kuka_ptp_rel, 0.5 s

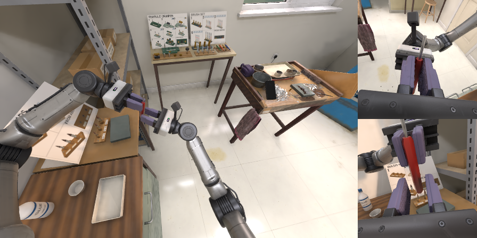R joints 34 -9 -38 92 96 -41 -60, 480 208 1065, 3 95 30, 100 -3 0, 28. L joints 66 63 -55 107 143 -61 120, 481 216 1123, -3 -95 -30, -100 3 0, 13. Torso joints 294. Base. Camera 231 17 1434, 57 14 -81, 23 -97 0

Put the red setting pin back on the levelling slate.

R: PTP_REL {A1 -3.55, A2 5.64, A3 3.11, A4 5.22, A5 3.34, A6 -3.30, A7 -0.83}
L: PTP_REL {A1 3.32, A2 1.22, A3 -4.16, A4 -8.65, A5 -10.78, A6 -8.92, A7 2.77}
L: GRIP(0.0)
